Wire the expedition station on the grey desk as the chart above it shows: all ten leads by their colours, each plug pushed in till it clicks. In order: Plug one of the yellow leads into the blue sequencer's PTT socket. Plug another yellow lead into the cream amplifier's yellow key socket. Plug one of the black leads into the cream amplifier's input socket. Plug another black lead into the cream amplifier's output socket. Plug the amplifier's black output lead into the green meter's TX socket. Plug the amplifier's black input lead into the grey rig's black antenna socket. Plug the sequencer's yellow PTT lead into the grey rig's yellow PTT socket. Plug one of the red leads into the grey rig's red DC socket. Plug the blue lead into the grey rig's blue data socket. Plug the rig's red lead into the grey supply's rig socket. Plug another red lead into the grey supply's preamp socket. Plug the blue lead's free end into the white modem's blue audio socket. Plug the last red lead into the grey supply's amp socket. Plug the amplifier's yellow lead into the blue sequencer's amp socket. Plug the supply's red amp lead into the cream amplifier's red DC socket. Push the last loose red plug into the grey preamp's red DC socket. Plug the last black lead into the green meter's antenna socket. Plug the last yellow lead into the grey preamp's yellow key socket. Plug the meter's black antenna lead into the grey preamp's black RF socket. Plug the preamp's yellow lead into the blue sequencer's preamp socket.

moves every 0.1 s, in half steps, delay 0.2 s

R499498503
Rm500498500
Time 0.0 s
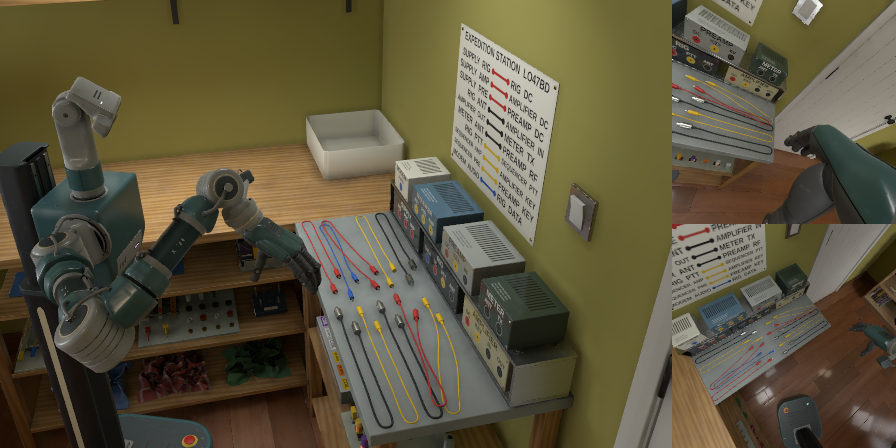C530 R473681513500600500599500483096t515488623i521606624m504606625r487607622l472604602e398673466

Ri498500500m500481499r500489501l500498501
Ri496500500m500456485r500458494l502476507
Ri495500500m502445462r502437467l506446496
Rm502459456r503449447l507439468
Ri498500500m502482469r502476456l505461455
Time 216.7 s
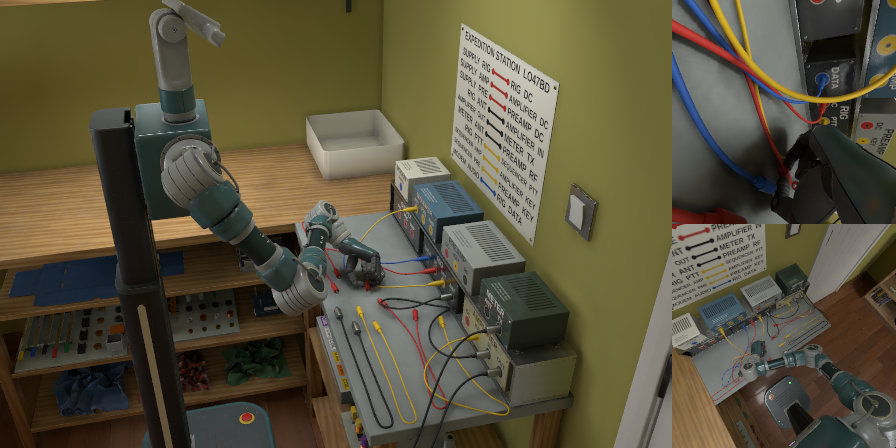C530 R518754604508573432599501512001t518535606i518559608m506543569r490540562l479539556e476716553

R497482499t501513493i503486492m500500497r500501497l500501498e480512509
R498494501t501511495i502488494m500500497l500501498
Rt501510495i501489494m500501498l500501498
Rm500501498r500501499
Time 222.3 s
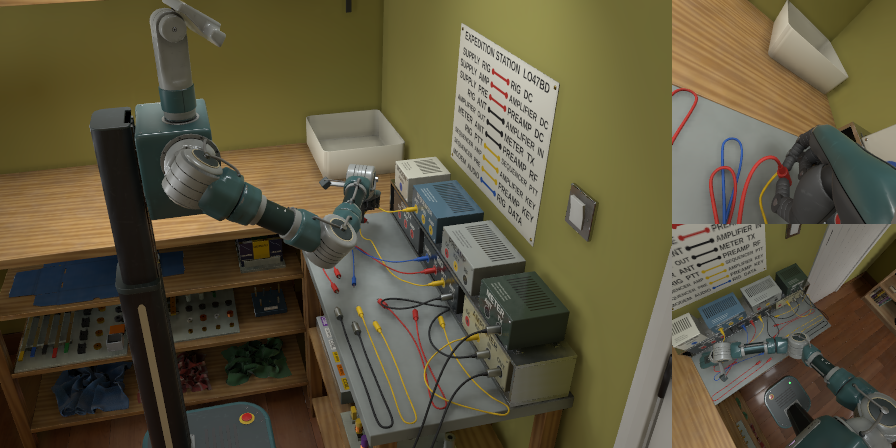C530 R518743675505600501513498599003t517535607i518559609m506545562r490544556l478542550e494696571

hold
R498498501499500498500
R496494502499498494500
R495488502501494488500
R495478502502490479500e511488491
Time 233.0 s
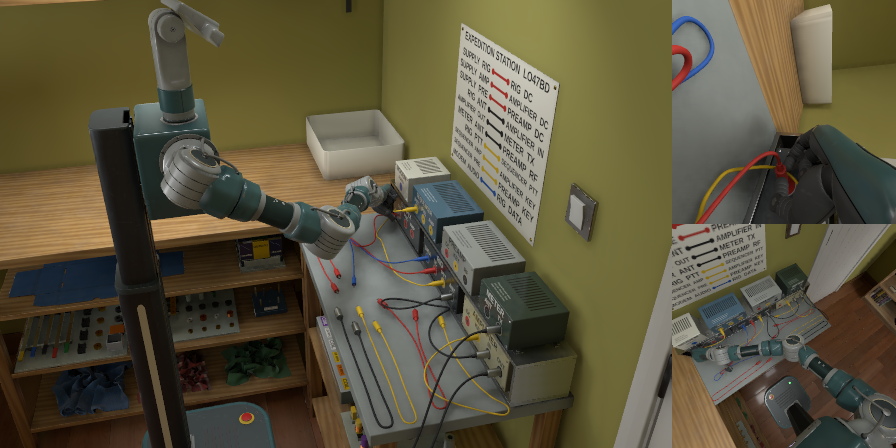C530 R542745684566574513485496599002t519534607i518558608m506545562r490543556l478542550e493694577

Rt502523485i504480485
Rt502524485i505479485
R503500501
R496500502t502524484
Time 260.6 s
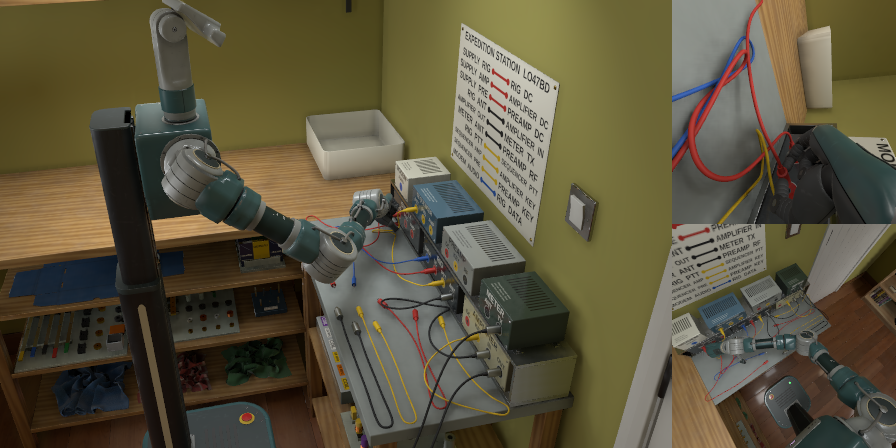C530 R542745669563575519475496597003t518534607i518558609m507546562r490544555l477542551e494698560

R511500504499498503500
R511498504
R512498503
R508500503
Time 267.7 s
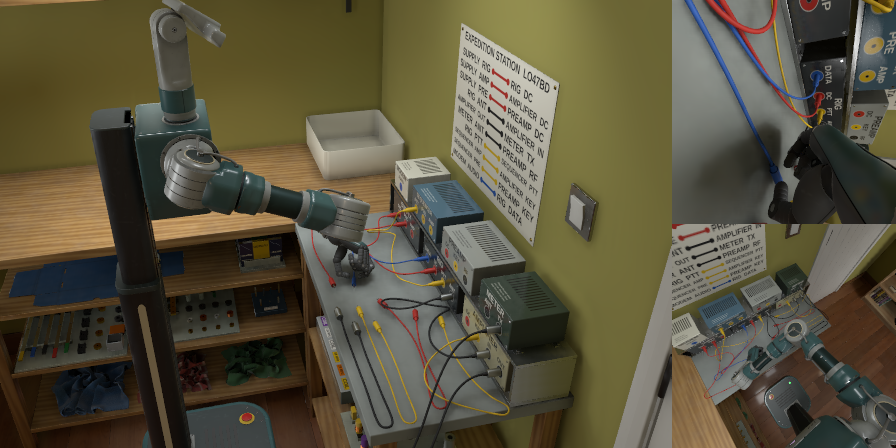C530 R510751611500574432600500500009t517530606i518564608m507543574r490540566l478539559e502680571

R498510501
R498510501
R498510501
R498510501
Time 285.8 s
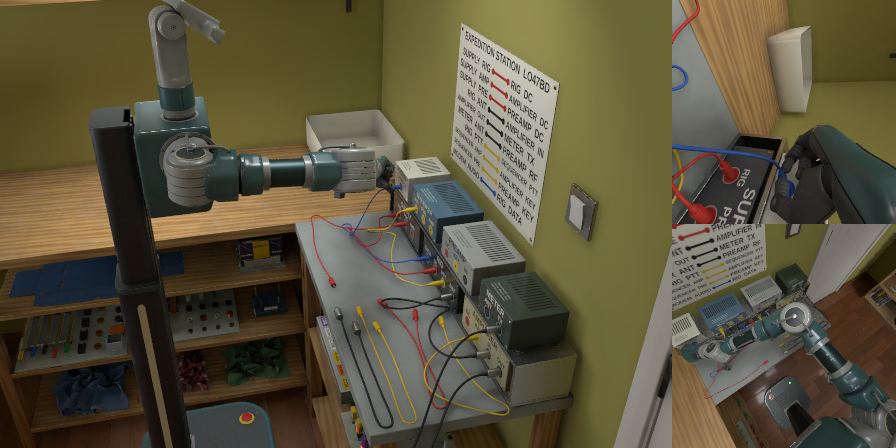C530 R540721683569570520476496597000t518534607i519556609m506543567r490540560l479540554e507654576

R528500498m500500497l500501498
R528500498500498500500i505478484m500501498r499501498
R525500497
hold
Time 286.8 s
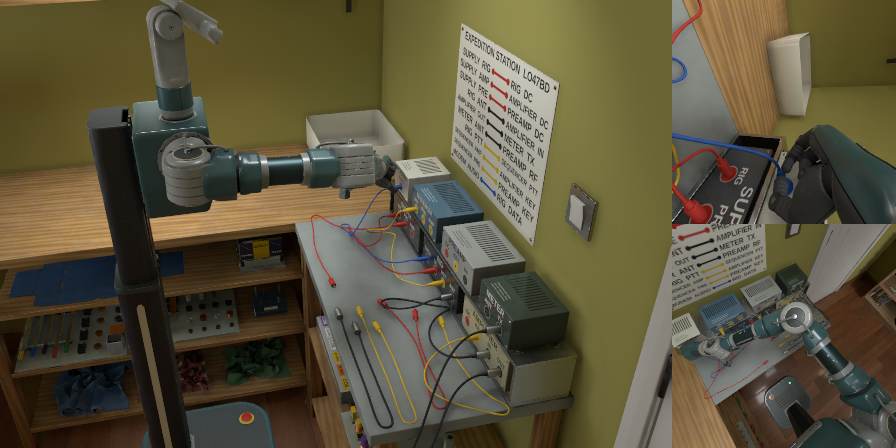C530 R542721683567570523472495596001t520535607i518556608m506545563r490543556l478542551e507652577

R505508498499500498500t500498500i500501500
R501506497t500496501i500501500
R494500496t500496500i500502499e500494500
R489490496t499495501i500507499m500500504r500500503l501499502
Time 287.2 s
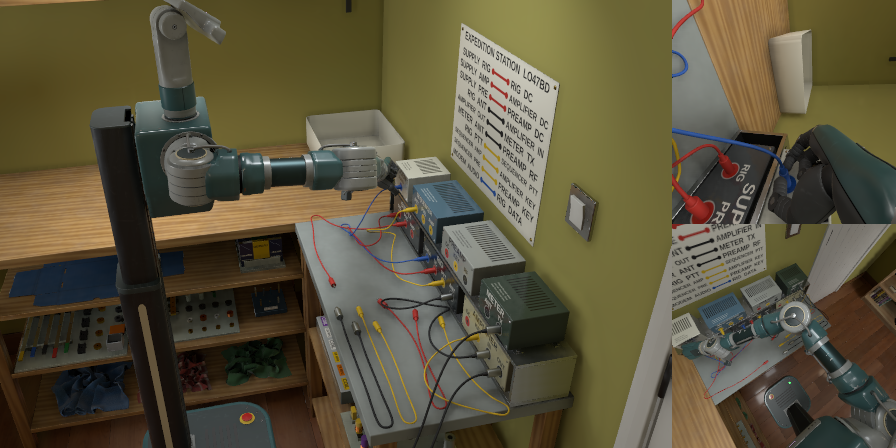C530 R543722683568570523473495596003t520533606i518559609m506544564r490542556l478541552e508653576

R484484494t498499500i499504499m500499505l501499504
R472476482502504504500t498498500i499505499m500500506r500499503l501499503
R457472469505510506500t498499499m500500506r500499506
R441474452508518512500i500501500m500500505r500499505l500500502
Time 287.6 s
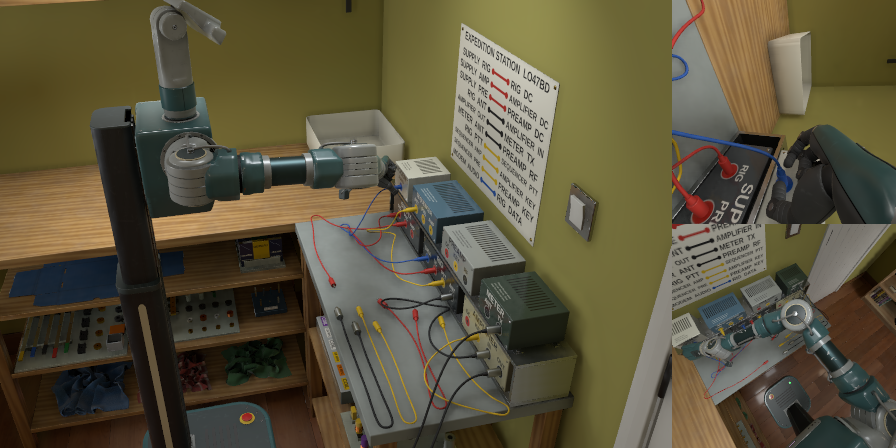C530 R541720682568570522473495596009t519530607i518564608m506544568r490542559l478540554e508651575

R433478434512524517500r500499504
R437482419515532519500m500500502r500500502e503536413
R447488406518540525500r500500502l500500502e496542412
R458490396519544529500e489542406
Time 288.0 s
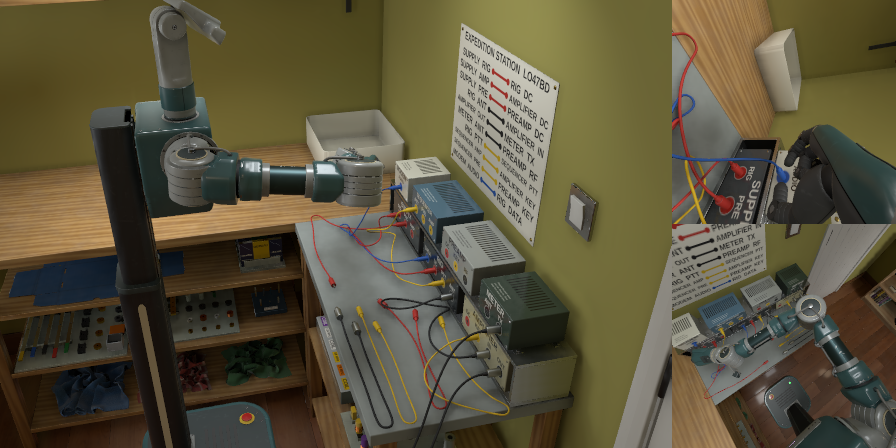C530 R528715670564575518489486598011t518528606i517566608m506543573r490540564l478540556e510654562

R468490389520546530500e482538401
R478496387521548532500l501500501e474536398
R489504387521548532500e466532399
R500516388520548530500e459528398
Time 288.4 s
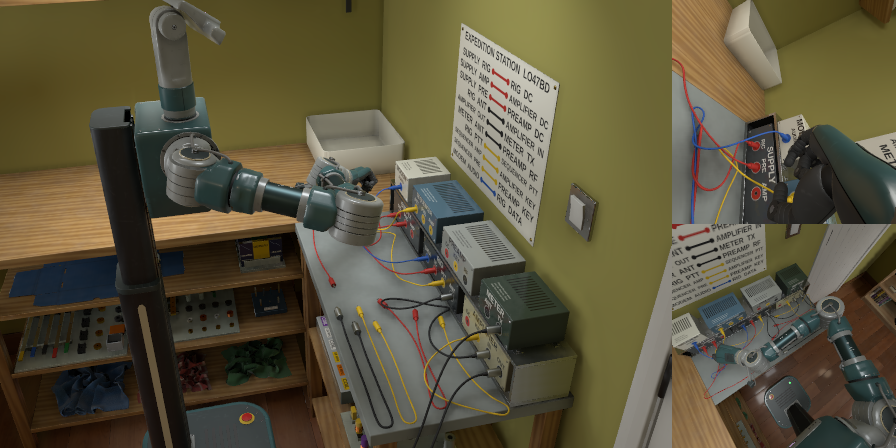C530 R519712646551585512525472593011t518528606i517566608m506543574r490540566l478540558e507663541

R511526388520546530500l500499501e450522398
R518532389519544529500e443514398
R523536389519544529500e438504401
R524536388519544529500e433498409
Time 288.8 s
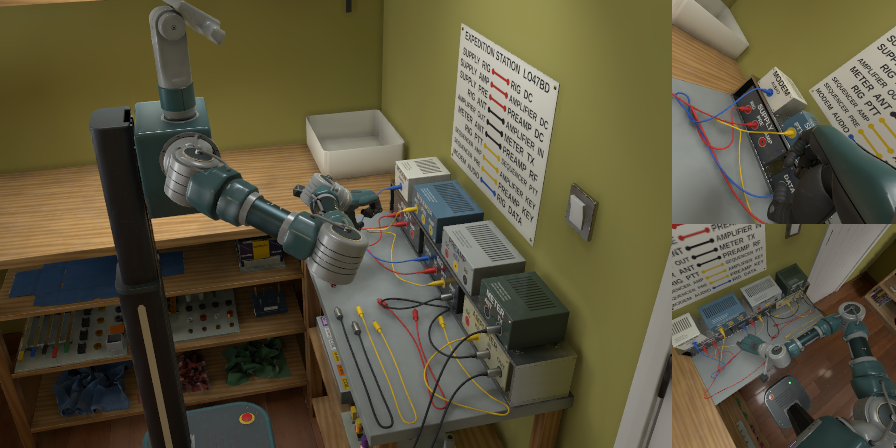C530 R520717621534593512562468572011t518528606i517566608m506543574r490540566l479539559e498669518

R527538389519544529500e432492417
R529540395519542527500e438484429
R537544402519540527500e447482445
R548550411518538525500e458488460
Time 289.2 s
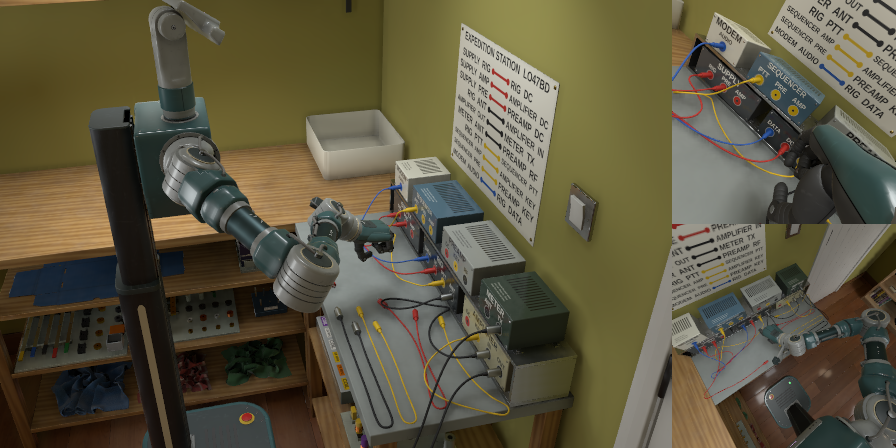C530 R525725596518597518587476542011t518528606i517566608m506543574r490540566l478539559e484669498

R555554418517538523500e472496477
R558558428514534522500e487500491
R554560439513530520500
R541556455511524515500
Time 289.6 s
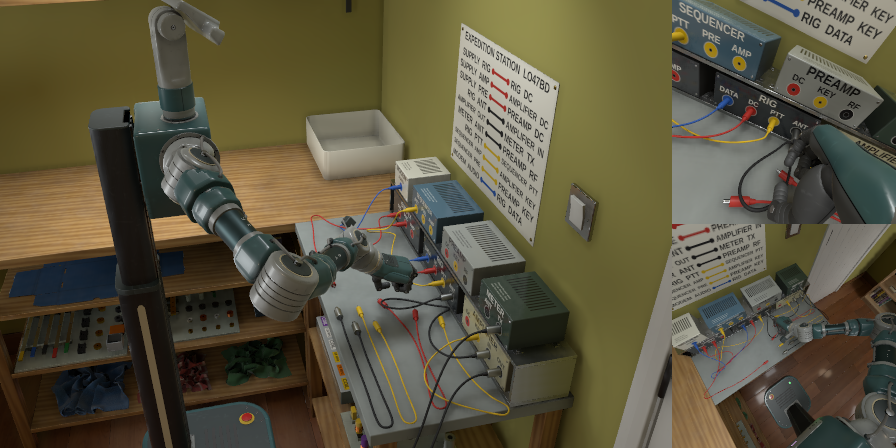C530 R535736577506596528599490513011t518528606i517566608m506543574r490540566l478539559e475666490

R528546470507516510500
R515532485502508505500
R503522497
R498510501499502498500
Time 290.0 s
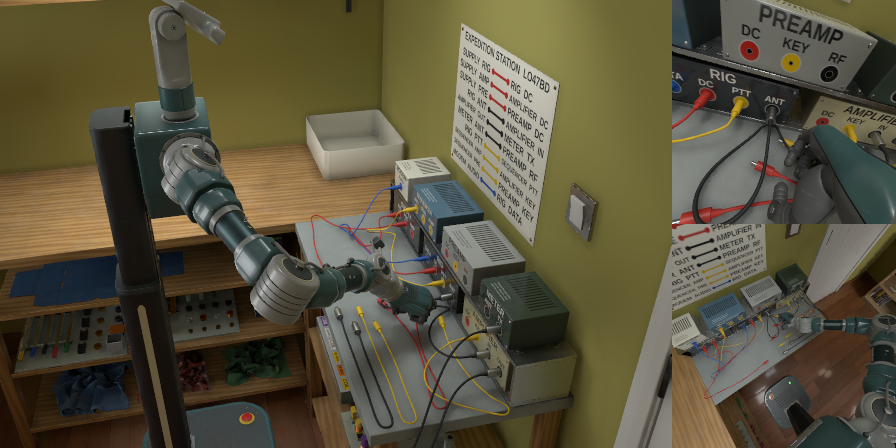C530 R544748568501594534600500497011t518528606i517566608m506543574r490540566l478539559e475669490

hold
hold
R498500501500500500500
R498500505502500499500
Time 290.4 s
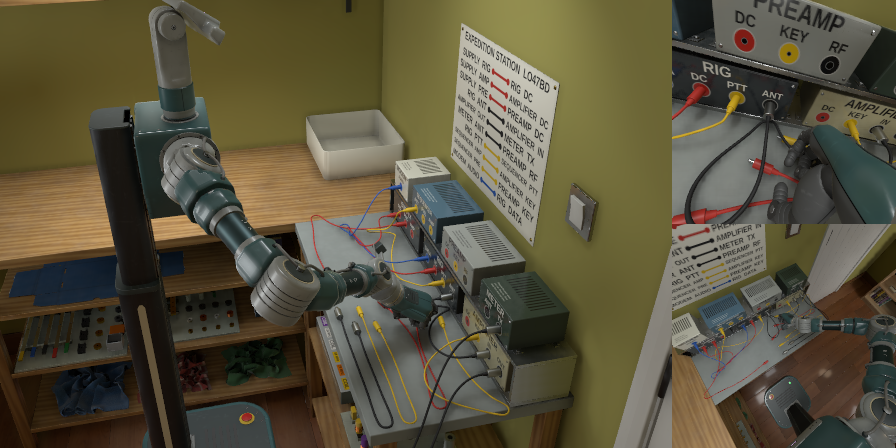C530 R544750568501594534600500496011t518528606i517566608m506543574r490540566l478539559e475670491

R500500509504500500500
R502502510504500500500
R502502510506500499500
R501502508506500499500
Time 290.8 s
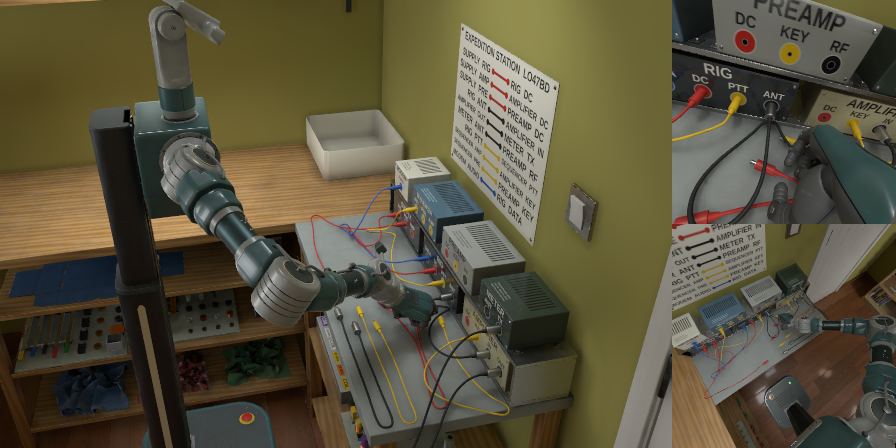C530 R544750569501593536600500496011t518528606i517566608m506543574r490540566l478539559e475671491

R501502508506500499500
R500502511506498499500
R500502511506498499500
R502502510506500499500
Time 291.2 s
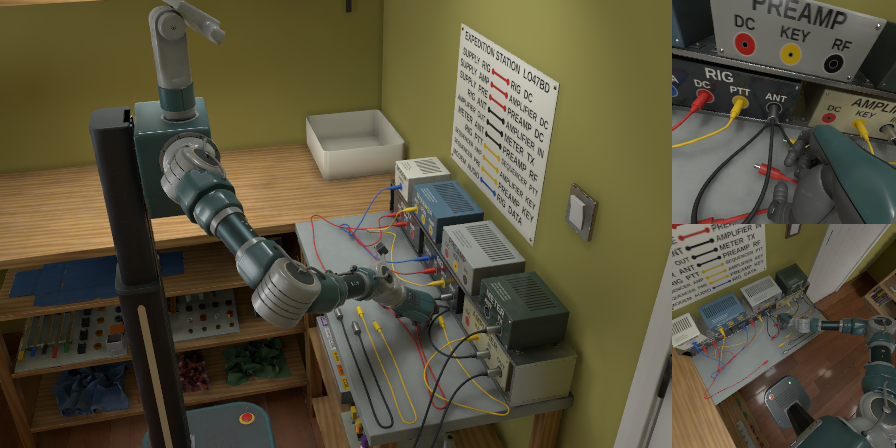C530 R545751571501591541600500496011t518528606i517566608m506543574r490540566l478539559e475672492

R502504510506500499500
R500504511506500499500
R500504509506500499500
R501504506
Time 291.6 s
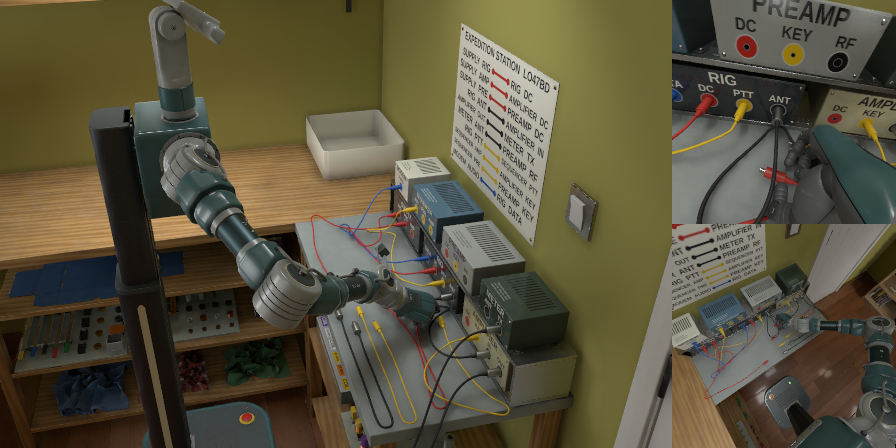C530 R546752573501589545600500497011t518528606i517566608m506543574r490540566l478539559e476673493

R499506503
R498508501
R498510501
R497510503
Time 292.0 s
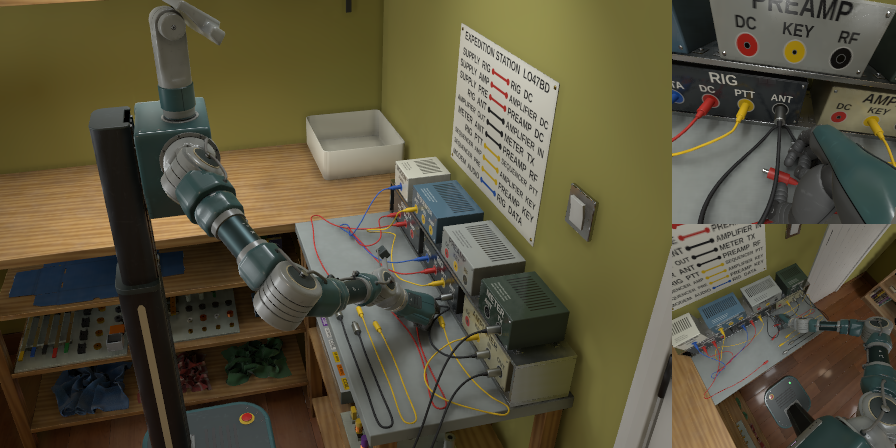C530 R546753574501588547600500497011t518528606i517566608m506543574r490540566l478539559e476675493

R497510503
R498508501
R498510501
R498498501
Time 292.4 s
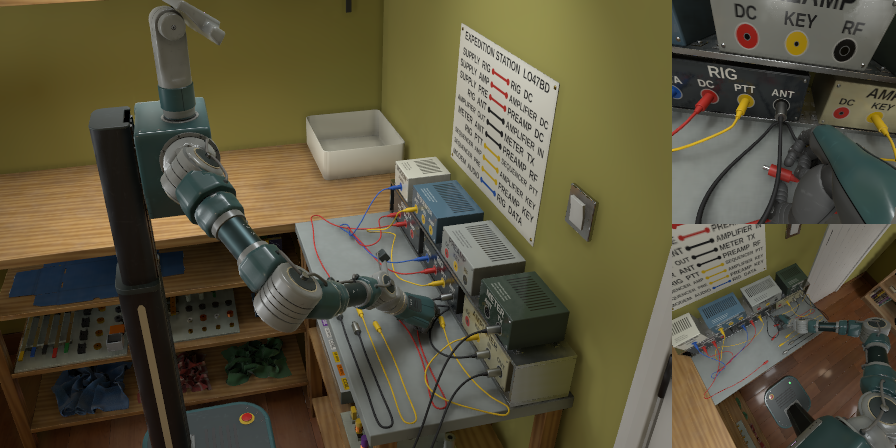C530 R546755574501588547600500497011t518528606i518565608m506543574r490540566l478539559e476676494

hold
hold
Rt499501501
hold
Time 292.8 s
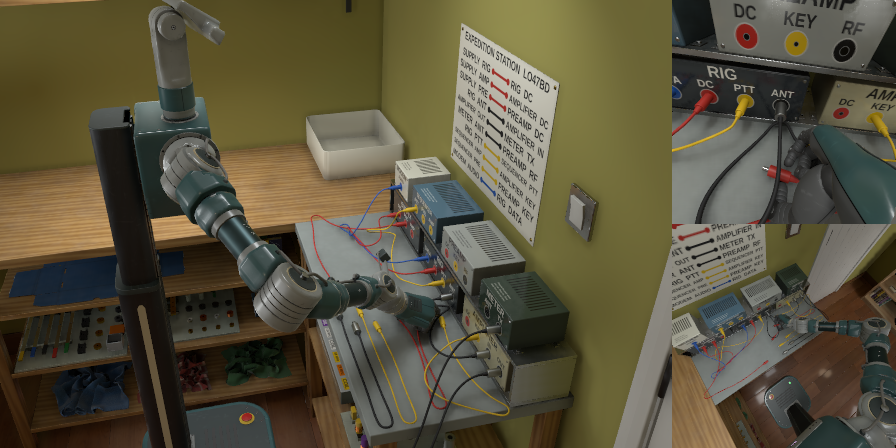C530 R547755574501588547600500497011t518528606i518565608m506543574r490540566l478539559e476676494

hold
R498502501
R498504501t500503500i500497500
Rt500505500i501495500
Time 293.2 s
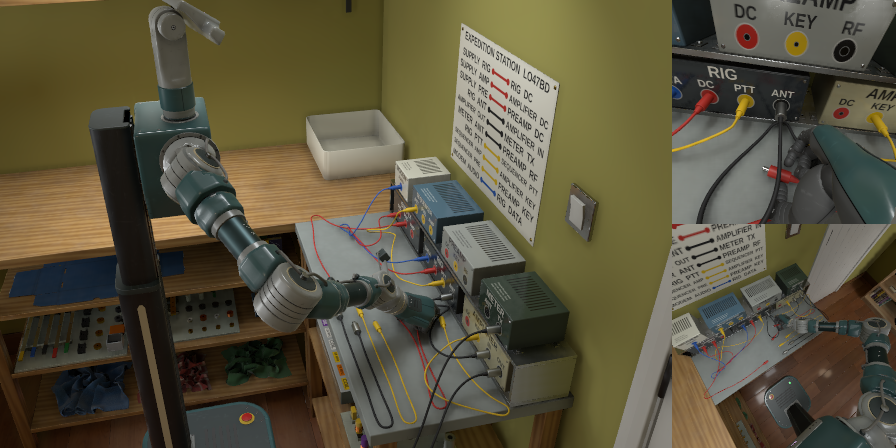C530 R546755574501588547600500497011t518529607i518566608m506543574r490540566l478539559e476676494

R498504501
R498504501i501495500
Ri500495500
R498504501i500495500
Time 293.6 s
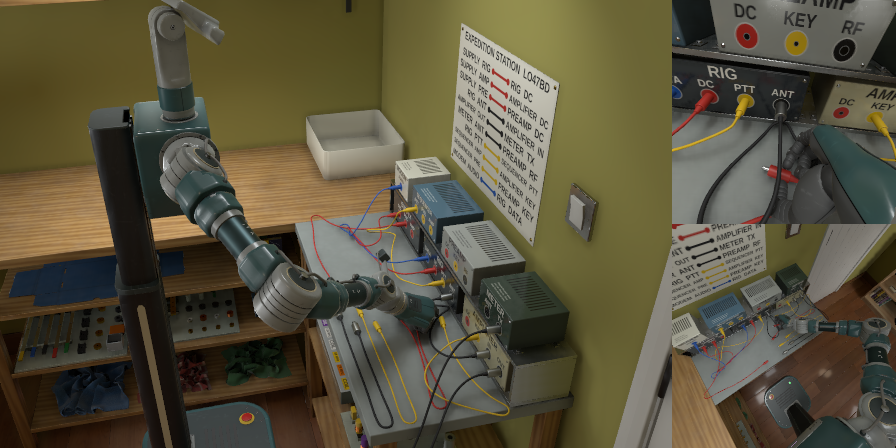C530 R546755574501588547600500497006t518532607i518561608m506543574r490540566l478539559e476676494

Rt499499499i500499499
Rt500509495i502491495m500500499r500500499l500501499
Rt501518490i503484490m500500497r500500497l501500497
Rt502523487i504480486l501501497
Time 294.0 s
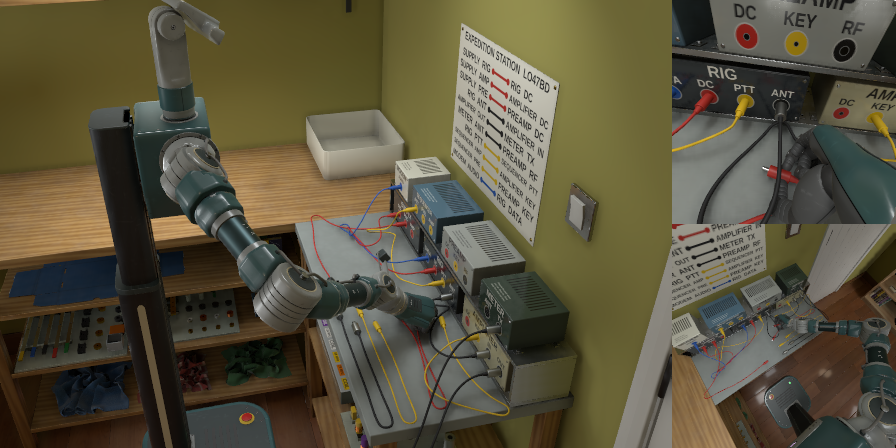C530 R547755574501588547600500497004t518532606i519558608m506543574r490540566l478539559e476676494

R497502499m500500497r500500497
R498500486m500500497r500500497l501501498
R497496473i504480486m500500497l500500498
R496490467t502521487m500500497r500500497l500500498
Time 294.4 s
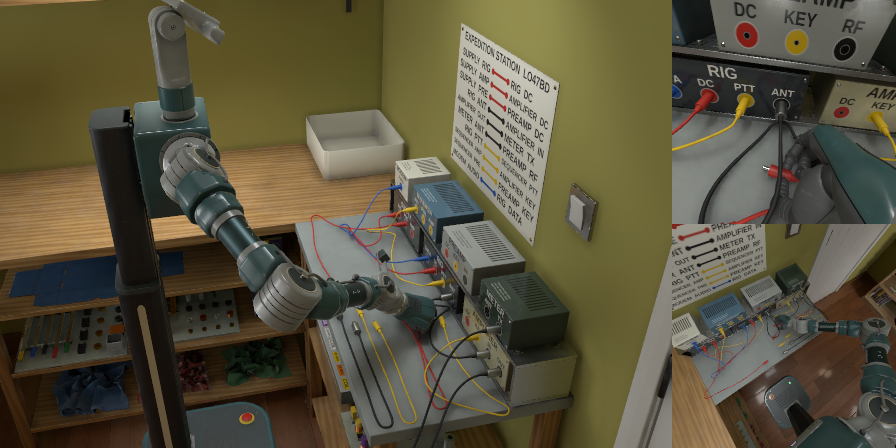C530 R546756574501588547600500497001t518534606i519557607m506544571r490540563l479540556e476676494

R496482471t502520488i504480487m500500497r500500497l500500498
R497472479t501516491i503484491m500500497l500501498
R498468490t501511494i502487494m500500497r500501497l500501498
R499478498t501510495i502489494m500500497l500501498
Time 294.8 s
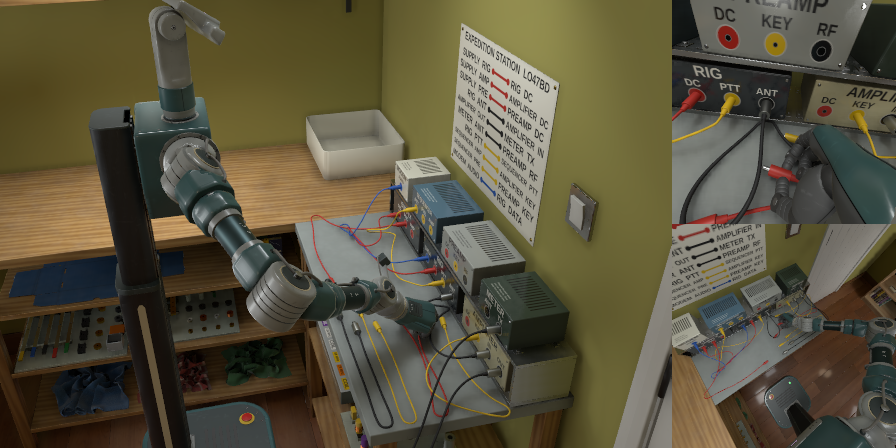C530 R546753567501588547600500497000t518535606i519557608m506544567r490540559l479540554e473673491

R498492501
Rm500501498r499501499l500501499
hold
hold
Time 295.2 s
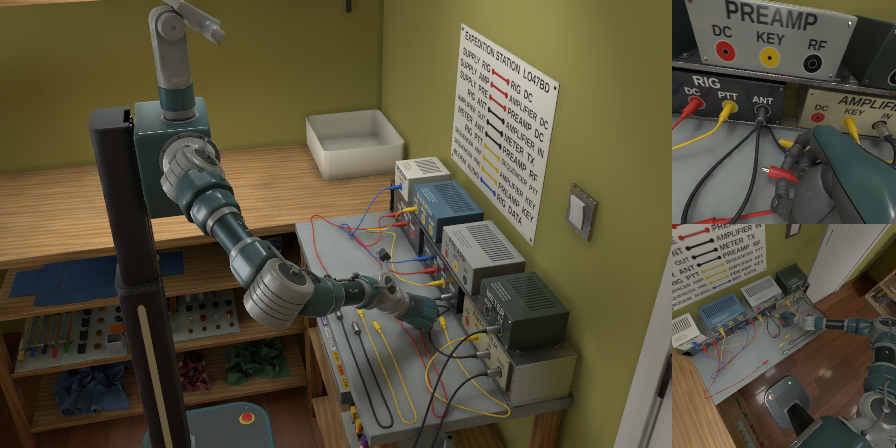C530 R546750566501588547600500497001t518534606i519557608m506544563r490541557l478541551e472670489

R495488502500502500500r500502499
R490476507501504502500
R484462518501510502500
R476454530502518504500
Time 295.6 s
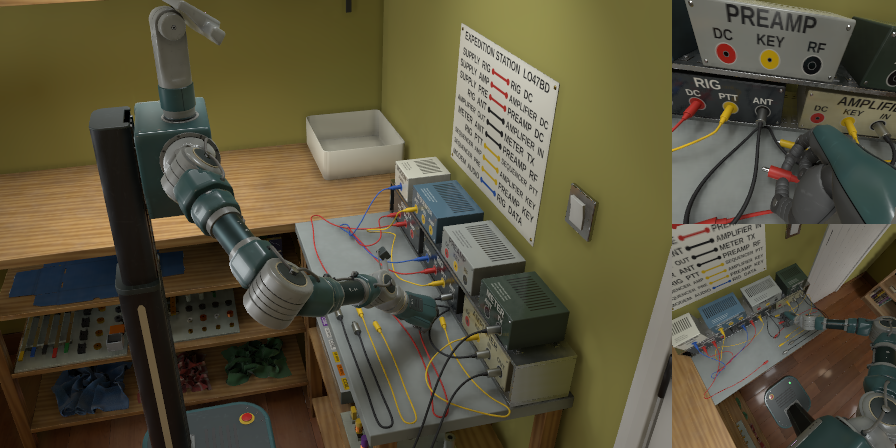C530 R546748566502588547600500496002t518534606i519557608m506545562r490543556l478542551e472670488

R468456551503526507500
R462464572506532508500t501512494i502488493e524520524
R460476591506538508500t501514492i503486491e540538546
R462486600505542511500t502516491i502484490e551556569
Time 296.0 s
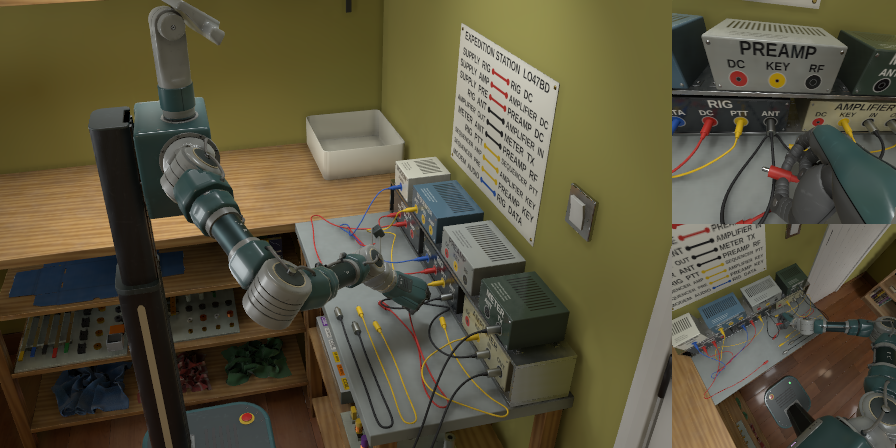C530 R541739575506587549598505480002t518534606i519557608m506545562r490543556l478542551e472670488

R462494607506546513500t503519489i501482488e556568591
R463500609508548512500t503521487i503480486e555570609
R467504611508548512500t504522486i505479485
R469506612506548513500
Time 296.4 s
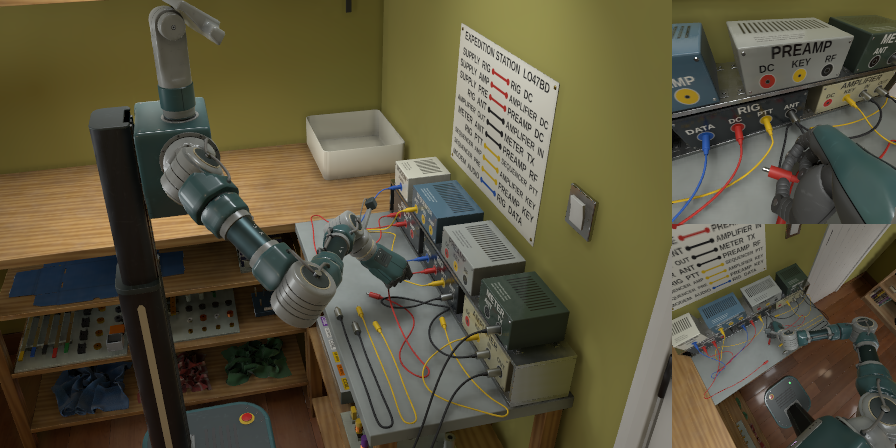C530 R533736596515585550586514450001t517534606i518556608m506545562r490543556l478542551e482681503

R471508612506548513500e527560648
R476510612508550512500e514548649
R482514611507548510500t503521487i505480486e502540650
R489520608505546511500t502517491i503484490m500501499l500500499e490528645
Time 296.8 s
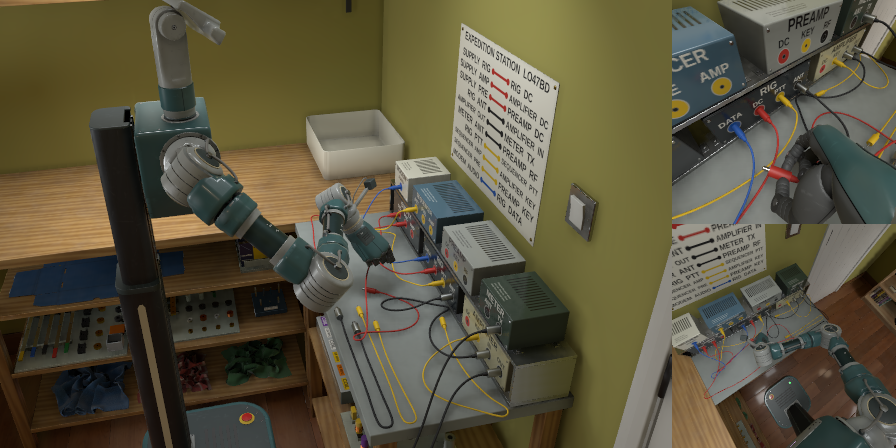C530 R528738620525584547560525424001t517534606i519556608m506545562r490543556l478542551e491695532

R499526601505540511500t501512494i502488493r500501499e485516632
R508528591506534508500r500500499e482504616
R510526572504524505500t502514492i501486492e485494590
R511520554503514503500t504517490i497486491m500500501l500500501e495484566
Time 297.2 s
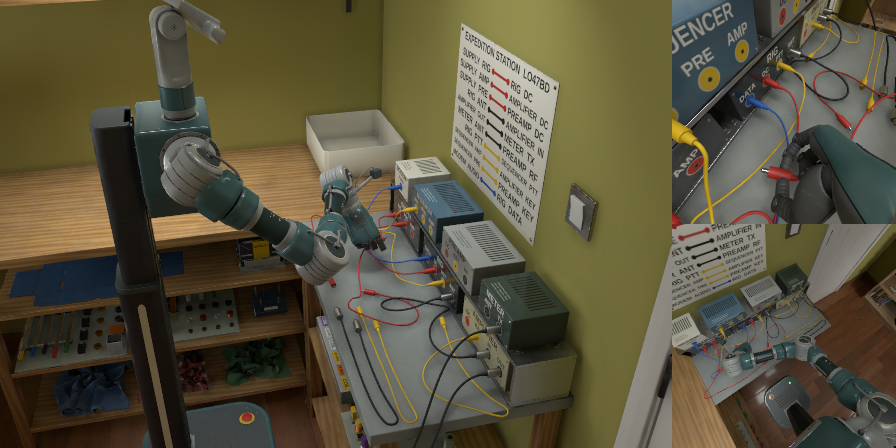C530 R527743643533585541530532410002t517534607i523556608m506546561r490544555l478542550e489702564

R510512533t506519488i499484489r500500501e504482538
R507506516500502500500t506521486i504481487e508484518
Rt505521487l501500500e505490506
R500500500t503516490i503485491m500500499r500500499
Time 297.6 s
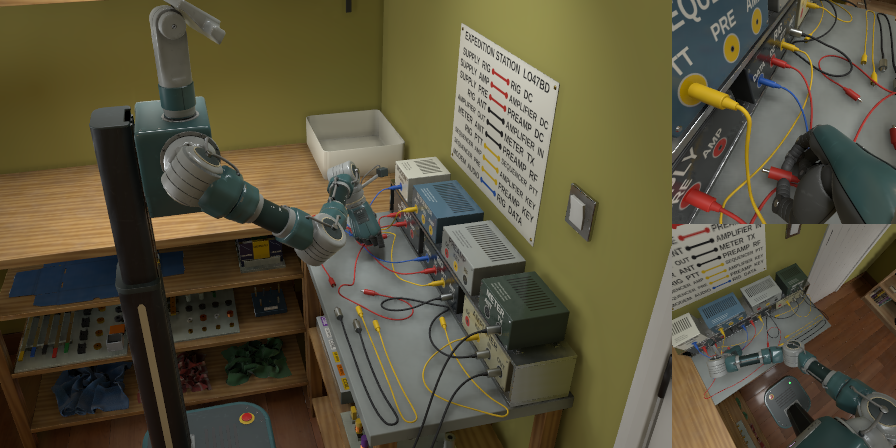C530 R530747653535585539521534408002t516534607i519556608m506546562r490543555l477542551e488699579

Rt502512493i502489494l500500499
Rt502511494i502490495
Rm500500501
Ri502490494r499500500l501500501
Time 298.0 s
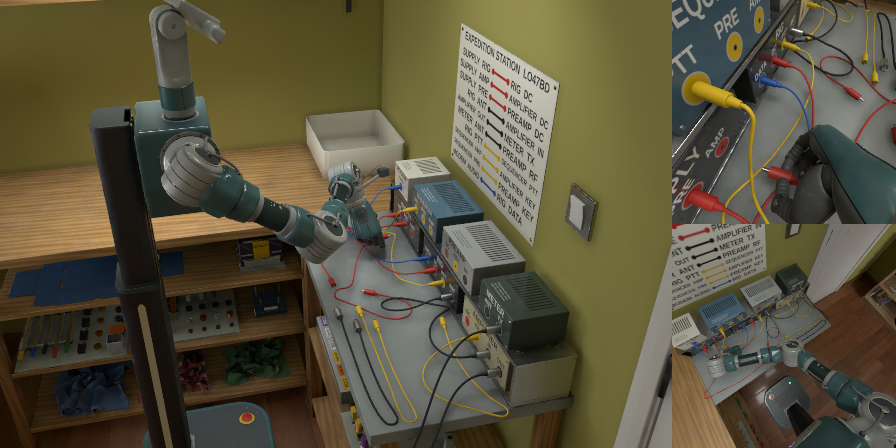C530 R531747653535585539520534408002t517534607i518556608m506546561r490543555l478542550e488698580

hold
hold
hold
R510498502e509486505
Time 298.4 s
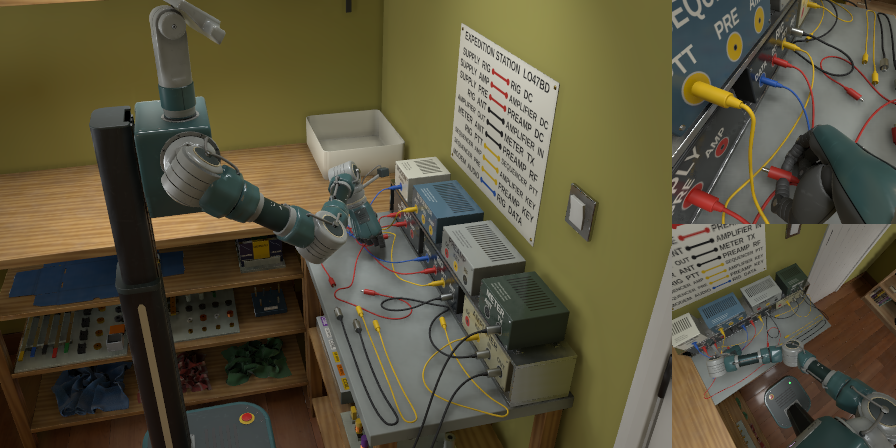C530 R531747653535585539520534408002t517534607i518556608m506546562r489543555l478542551e488698580

R524498505500502500500e520470511
R540496506501506502500e525458517
R549496507499506503500e524452524
R544494506499504503500t503514492i503487493e520456524
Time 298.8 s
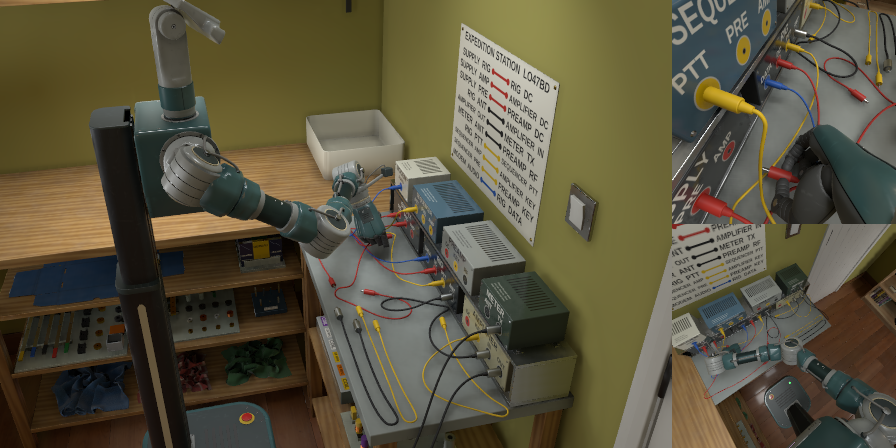C530 R534747654535585539519534408002t517534607i518556608m506546562r489543555l478542551e490695580

R531494506t502516491i503485491e509472520
R514496502500502500500e502486510
Rt501511494i502489494
R497500499
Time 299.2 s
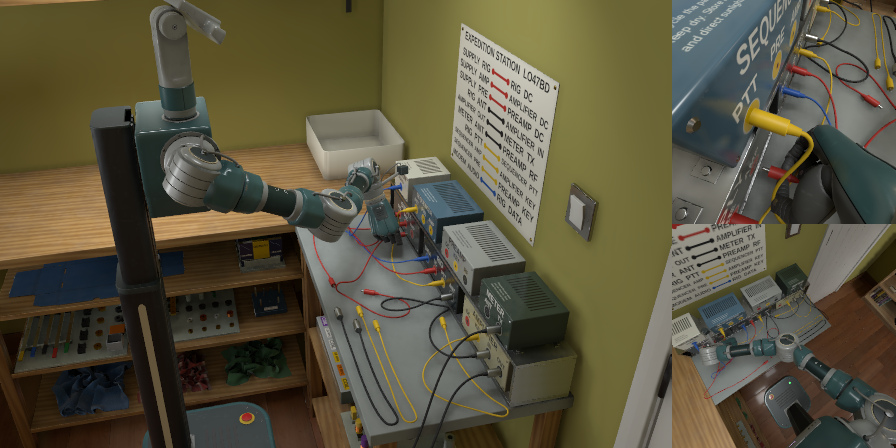C530 R543747655535586537516534407002t517534606i519556608m506546562r489543555l478542551e494687585

hold
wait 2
R503498501
R506498504
R509498505
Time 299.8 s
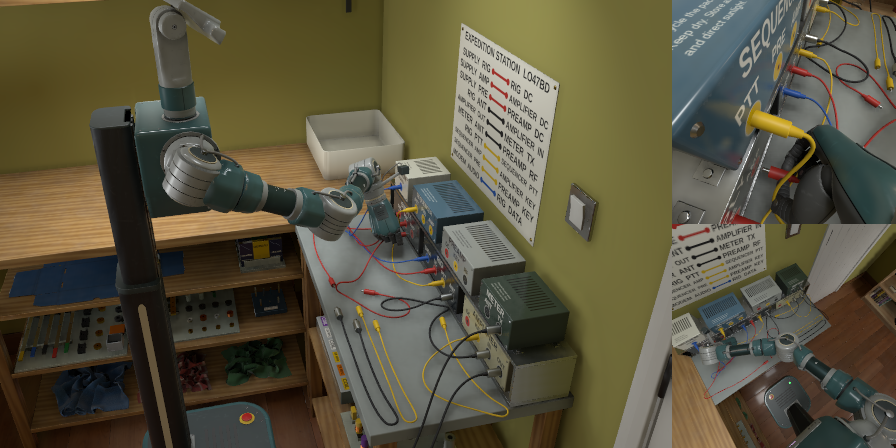C530 R543747655536586537515534407002t517534607i518556608m506546562r489543555l478542551e494686585

R510500502500502500500
R509498500
R505498502
Rt502513494i502487493
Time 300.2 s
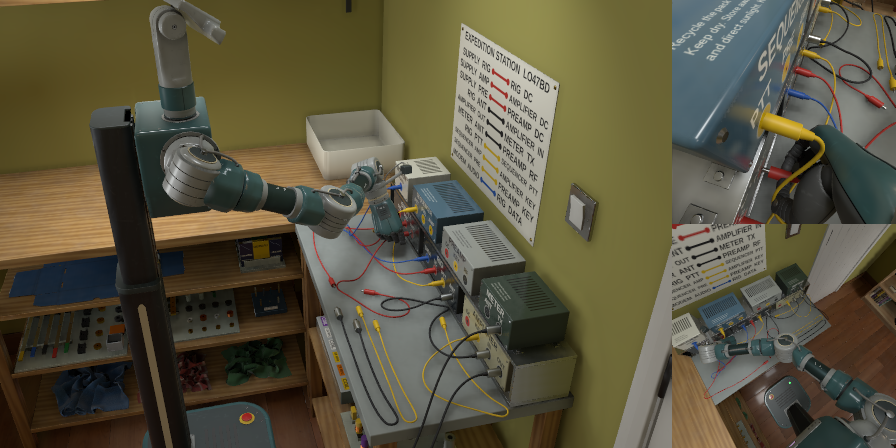C530 R546747655536586537515534407002t517534607i519556608m506546562r489543555l478542551e494685587

R503498501t503515492i503485491
Rt503517490i502483489
Rt503519489i501481487
Rt504522486i503478484
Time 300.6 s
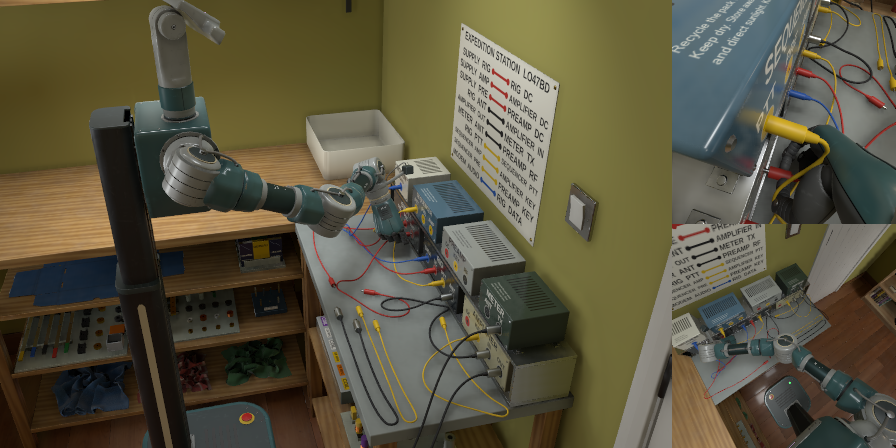C530 R546747655536586537514534407002t516534607i521557609m506546562r489543555l478542551e494685587

R503498503500504500500t505523485i505478483
R507498501500506500500i505478483
R512496503500508500500
R519496503500508500500
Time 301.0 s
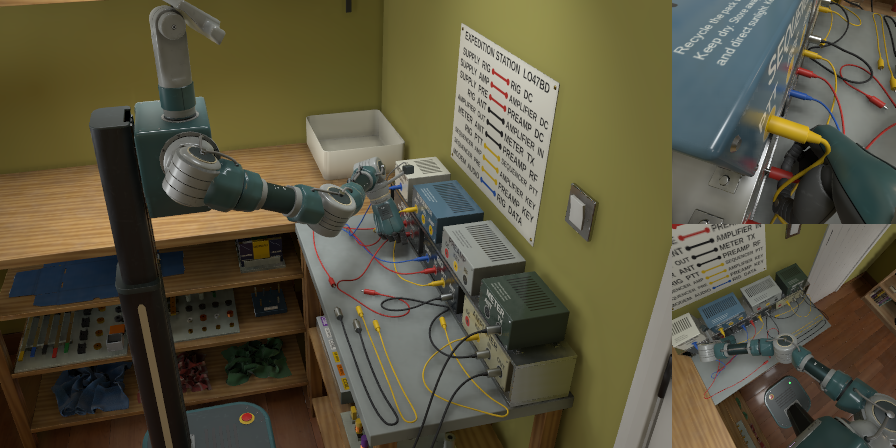C530 R547747655536586537513534407002t515535606i519557609m506546562r489543555l478542551e494685588

R521496502499508498500
R521494502499506498500
hold
hold
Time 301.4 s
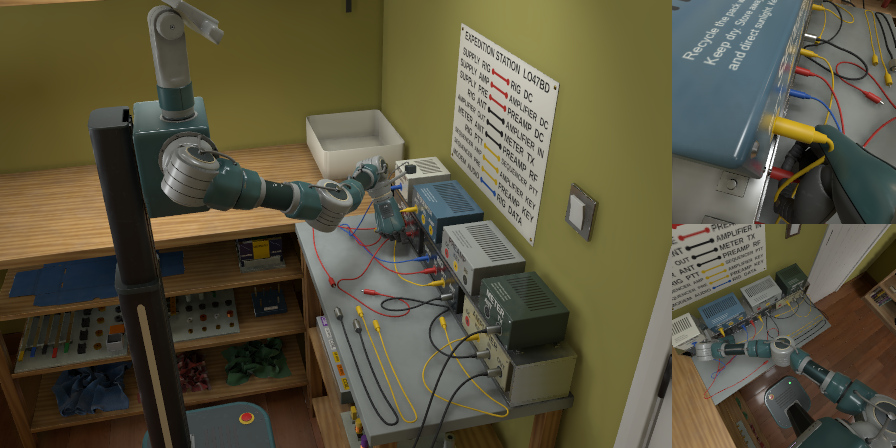C530 R548747656538586535508534406001t515535606i518557609m506546562r489543555l478542551e493684592

hold
hold
R506498499t506521487i505479485m500499501r500500501
R501498497t505512494i503489492m500499504r500500503l500500502
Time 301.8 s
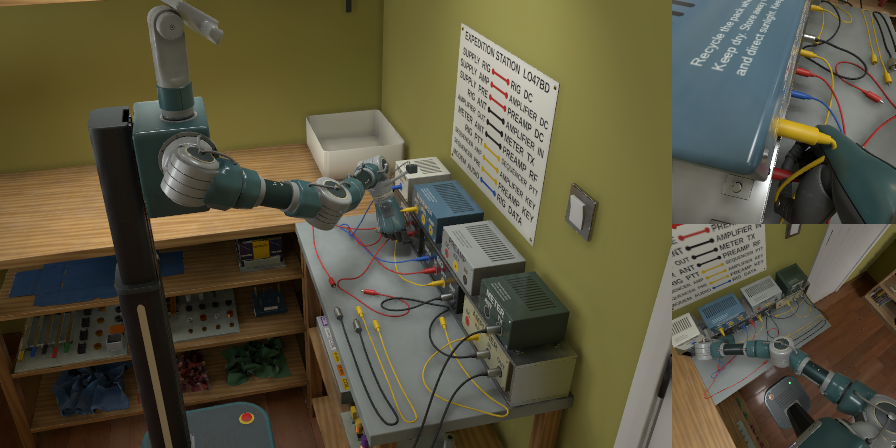C530 R549746656538586534507534406001t514535606i518557609m506546562r489543555l478542551e492684593

R498498496t504500500i500502498m500498509r501498507l501498504
R499498498t503494500i498508499m500500508l501497507
Rt502493501i493509499m500500506r500499504l501499504
R497498497t501493501i496508500m500500504r500500502l500500502
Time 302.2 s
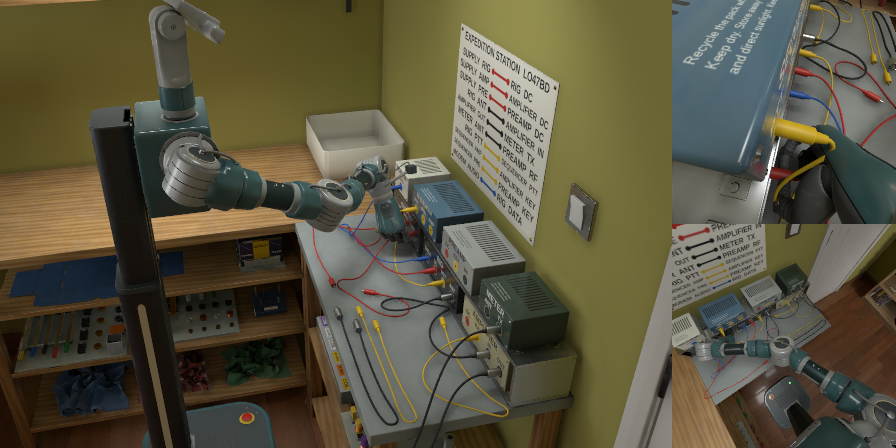C530 R548747656539586534507534406002t516535606i522558608m506544569r490542560l478541554e493684592

R489494496i498502500r500500502l500500502
R482490495t500498500i500499500r500500502l500499503
R466484489r500500502
R449480484t500501499i500499500r500499501
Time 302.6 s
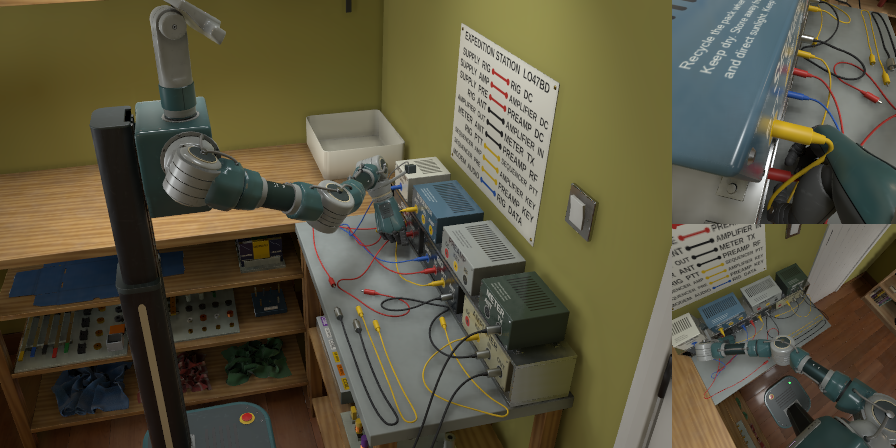C530 R548746655539586534507534406013t518527607i517566608m506544574r490541564l478539558e493684591

R439472471500494500500r500499501e500536447
R435464457498486501500t499498500i499504500r500499501e499540435
R439458437494476501500t499491502i499509500
R449454424491464500500t498488503i498514502
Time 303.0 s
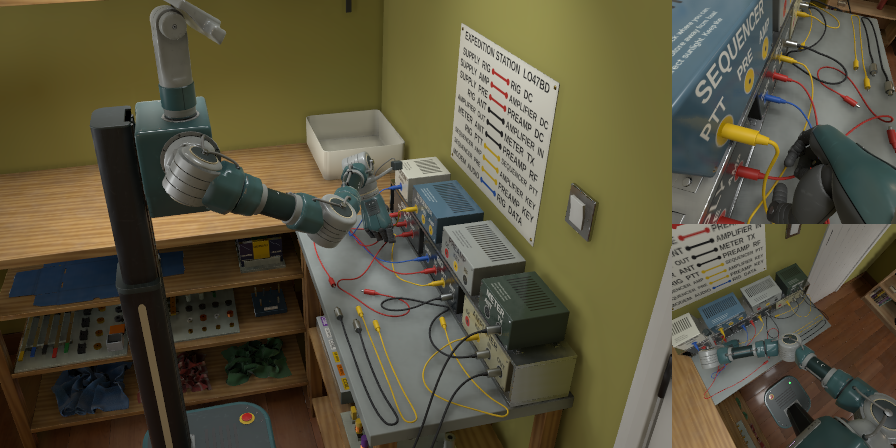C530 R536741651537586535510534406012t518528606i517565608m506544574r490540565l478539560e494689582

R459456409490454498500t497485509i498516510
R463460398488448499500t498486514i499514517e523476371
R470468393487444499500t500486514i500513514e516464364
R478476392487442499500t502492508e502456359
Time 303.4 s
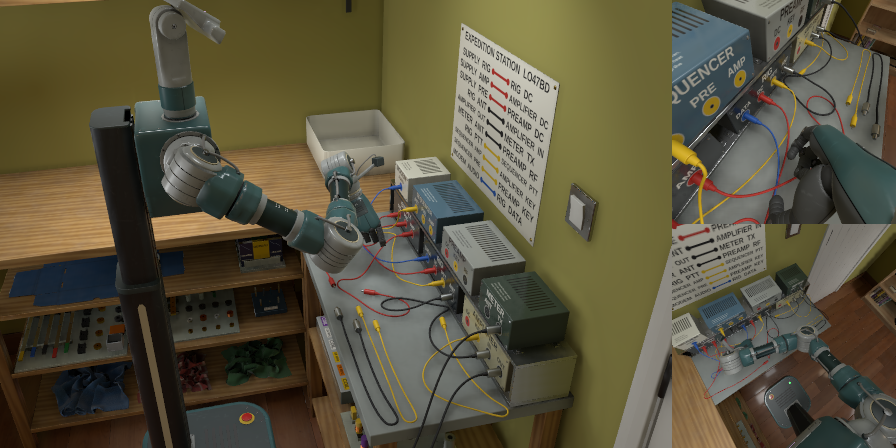C530 R525731633528588539537528411035t515513613i515583615m506544574r490540566l478539560e497692561

R490488390487442499500e486452353
R503496389487444499500t501499501e470448351
R515506388488444499500e453444357
R524510388488444499500t499499500e439442363
